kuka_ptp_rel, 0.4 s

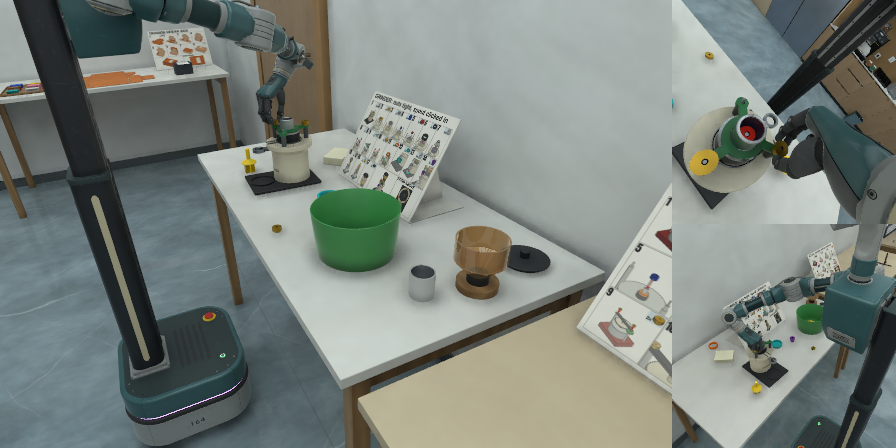R joints 70 -11 -98 43 102 -104 -143, 459 111 940, -1 -1 -100, -94 -34 2, 20, tips 15 30 125, 24 64 126, 7 65 126, -10 40 66, -22 39 59. Torso joints 844. Base. Camera 29 -1288 1333, 36 80 -48, 90 -43 -4

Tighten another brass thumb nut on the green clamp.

PTP_REL {A1 -1.25, A2 7.65, A3 4.34, A4 6.96, A5 5.74, A6 9.38, A7 21.46}
GRIP(3.5)
SET_thumb({thumb_x 2.0, thumb_y 14.6, thumb_z -5.2})
SET_index({index_x -1.5, index_y -5.9, index_z -2.4})
SET_middle({middle_x -0.2, middle_y -5.7, middle_z -3.1})
SET_ring({ring_x 0.0, ring_y -0.1, ring_z -4.0})
SET_little({little_x 1.1, little_y 0.1, little_z -2.8})
